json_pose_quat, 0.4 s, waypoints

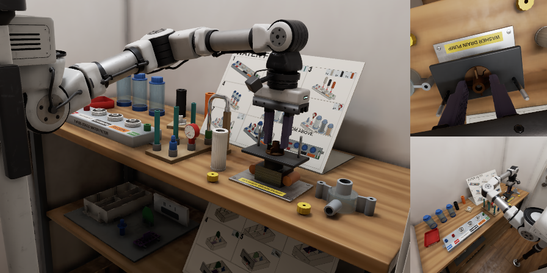R 597 -363 104, 0 0 -100, 0 100 0, 31. Base. Camera -127 -758 365, 73 61 -31, 65 -76 5
{"arm": {"position": [0.597, -0.363, 0.104], "rotation": [0.000, 0.000, 1.000, 0.001], "gripper": 0.031}, "base": [0.000, 0.000, 0.000]}

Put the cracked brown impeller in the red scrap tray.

{"arm": {"position": [0.597, -0.363, 0.103], "gripper": 0.007}}
